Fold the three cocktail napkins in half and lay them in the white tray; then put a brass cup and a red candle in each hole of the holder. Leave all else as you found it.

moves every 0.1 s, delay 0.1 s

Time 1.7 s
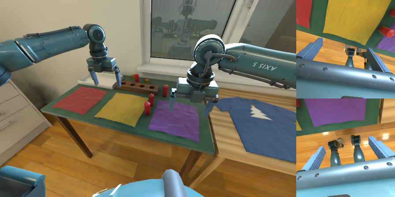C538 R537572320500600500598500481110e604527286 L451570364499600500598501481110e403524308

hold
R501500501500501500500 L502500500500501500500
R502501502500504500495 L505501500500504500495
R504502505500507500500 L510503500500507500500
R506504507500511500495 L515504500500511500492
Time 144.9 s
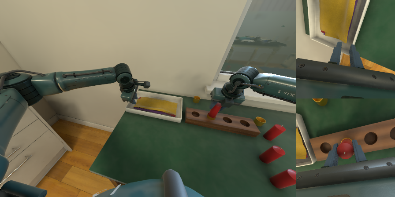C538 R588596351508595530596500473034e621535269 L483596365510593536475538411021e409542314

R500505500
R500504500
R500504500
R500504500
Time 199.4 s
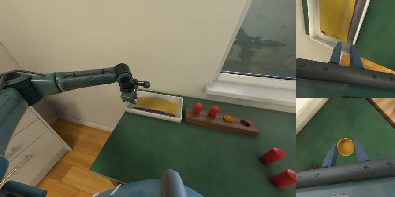C538 R675595328534587535571500430040e634533238 L483596365510593536475538411021e409542314

R455500510500491500500
R455500509500491500500
R455500509500490501500
R455500509500490501500
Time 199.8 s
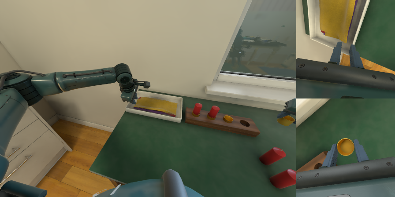C538 R656595333529587539580500440040e634532238 L483596365510593536475538411021e409542314

R455501509500490500500
R456503509500491500500
R458507509500492500500
R465512507500495500500
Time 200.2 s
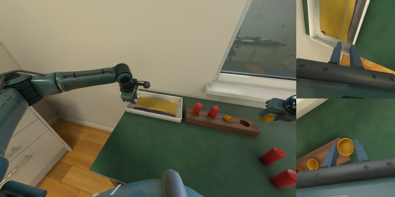C538 R640595336524587542587500450040e634532239 L483596365510593536475538411021e409542314

R474516505
R482515503
R488512502
R494506501
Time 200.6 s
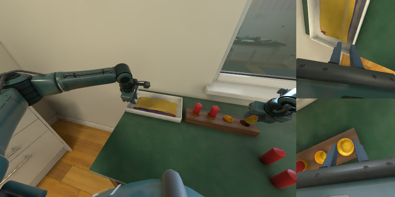C538 R628602339522587543589500454040e633533245 L483596365510593536475538411021e409542314

hold
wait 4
R501499500
hold
hold
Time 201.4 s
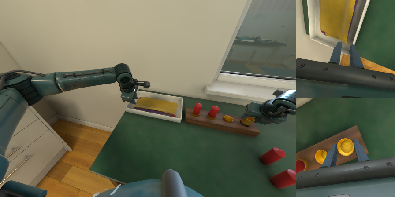C538 R627603339522587543589500454040e633533245 L483596365510593536475538411021e409542314

hold
R500501500
R500502501
R499503501
R499503501
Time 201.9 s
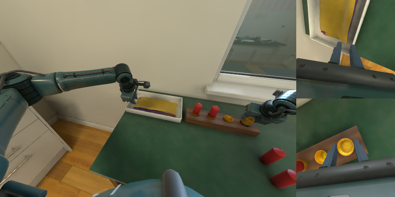C538 R627603339522587543589500454040e632533245 L483596365510593536475538411021e409542314

hold
R500501500
hold
hold
hold
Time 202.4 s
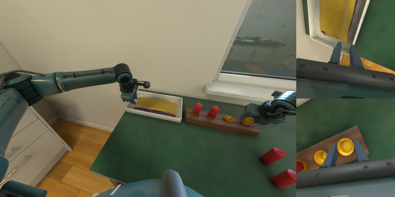C538 R627604339522587543589500454040e632533246 L483596365510593536475538411021e409542314

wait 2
R500501499
R500502499
R500503499
R500503500
R500503500
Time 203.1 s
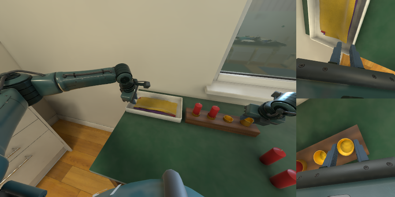C538 R627605339522587543589500454040e632534246 L483596365510593536475538411021e409542314

R500503500
R500503500
R500503500
R500503500
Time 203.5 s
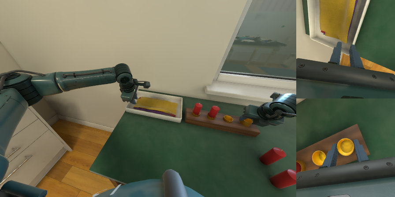C538 R627607339522587543589500454040e632534246 L483596365510593536475538411021e409542314

R500503500
R500503500
R500503500
R500503500
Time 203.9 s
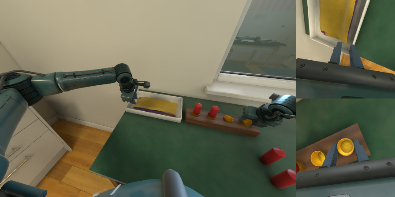C538 R627608339522587543589500454040e632535246 L483596365510593536475538411021e409542314

hold
hold
hold
R500500500500500500512
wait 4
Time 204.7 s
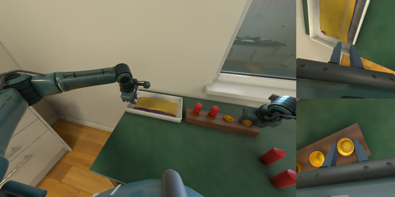C538 R627609339522587543589500454040e632535247 L483596365510593536475538411021e409542314

hold
hold
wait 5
R500501499
hold
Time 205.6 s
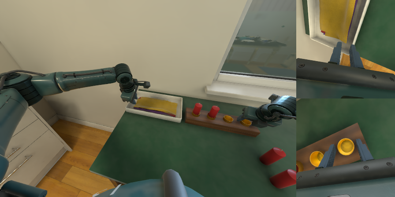C538 R627609339522587543589500454052e632535247 L483596365510593536475538411021e409542314

hold
hold
R499496499
R499490498
R499482498
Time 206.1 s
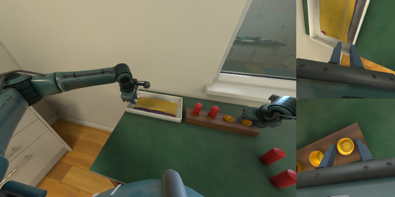C538 R626608338522587543589500454052e632534246 L483596365510593536475538411021e409542314

R499476497e501491493
R499471494
R499469490499499500503
R499472484497498501500
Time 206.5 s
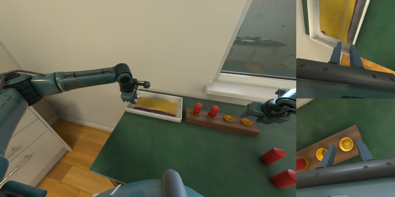C538 R626599337522587543589500454052e633532243 L483596365510593536475538411021e409542314

R498478478495497502505
R497485471492496503500
R496489466490494504504
R496492463489493504500
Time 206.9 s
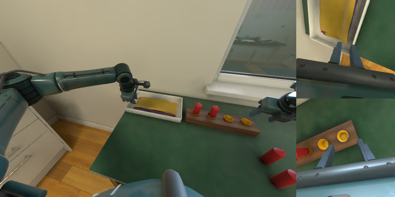C538 R625589328518591538591500458058e635531235 L483596365510593536475538411021e409542314

R497494461489494504503
R497495460489494504500
R497495461489494504503
R497498463489494504500
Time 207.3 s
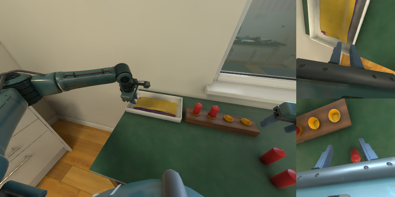C538 R624586310509597524595500468068e636535223 L483596365510593536475538411021e409542314

R497503467490495504500
R497511476494497502500
R498518486
R499518493
